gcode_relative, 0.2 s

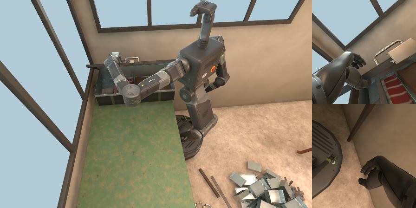R 67 -297 494, -27 -8 -96, 96 -4 -27, 16, tips 15 31 125, 21 62 126, 4 62 125, -13 62 122, -27 64 110. L 452 352 1167, 34 -28 -90, -70 57 -44, 50, tips 15 -14 125, 21 -79 126, 4 -79 125, -13 -80 122, -27 -82 109. Base. Camera -495 885 1933, 46 -45 -77, -70 -71 0

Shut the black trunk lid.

T1 G91 G1 X0.0 Y0.0 Z0.0 A0.0 B0.0 C0.0 S15.8
T2 G91 G1 X-1.4 Y0.5 Z-1.7 A0.0 B0.0 C0.0 S35.4
